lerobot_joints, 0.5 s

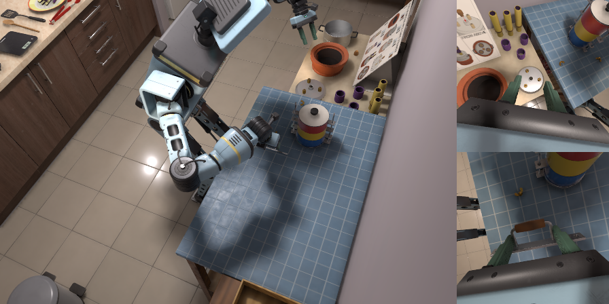R joints 114 56 -86 120 -81 71 -27, 440 -171 119, 0 38 -92, 100 -1 0, 77. L joints 118 99 -80 127 -78 61 -9, 429 397 203, 50 -35 -79, -58 -81 0, 46. Torso joints 386. Base. Camera 764 -1016 1376, -30 49 -82, 91 41 -9
{"right_j1.pos": 114.4, "right_j2.pos": 56.5, "right_j3.pos": -86.0, "right_j4.pos": 120.3, "right_j5.pos": -81.5, "right_j6.pos": 71.4, "right_j7.pos": -27.3, "right_grip.pos": 70, "left_j1.pos": 118.4, "left_j2.pos": 99.3, "left_j3.pos": -79.8, "left_j4.pos": 126.6, "left_j5.pos": -78.5, "left_j6.pos": 60.8, "left_j7.pos": -8.8, "left_grip.pos": 41, "t1.pos": 385.6, "forward.pos": 0.0, "left.pos": 0.0, "turn_left.pos": 0.0}

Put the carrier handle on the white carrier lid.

{"right_j1.pos": 114.4, "right_j2.pos": 56.4, "right_j3.pos": -86.0, "right_j4.pos": 120.2, "right_j5.pos": -81.4, "right_j6.pos": 71.4, "right_j7.pos": -27.4, "right_grip.pos": 61, "left_j1.pos": 118.4, "left_j2.pos": 99.3, "left_j3.pos": -79.8, "left_j4.pos": 126.6, "left_j5.pos": -78.5, "left_j6.pos": 60.9, "left_j7.pos": -8.7, "left_grip.pos": 41, "t1.pos": 385.6, "forward.pos": 0.9, "left.pos": -33.6, "turn_left.pos": 0.0}
